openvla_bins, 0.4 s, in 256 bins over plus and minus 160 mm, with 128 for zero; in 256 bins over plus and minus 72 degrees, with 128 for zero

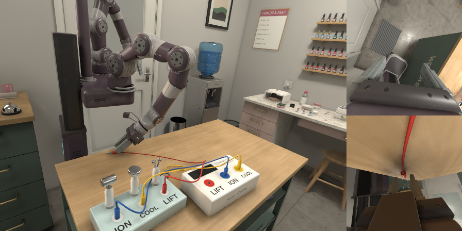R -248 145 855, -76 65 5, 27 38 -88, 31. L -271 -303 1358, 20 89 42, 83 7 -55, 94. Base. Camera 499, 9 -93 -36

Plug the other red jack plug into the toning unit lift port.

126 134 130 128 128 128 0 128 128 128 128 128 128 255 128 128 128
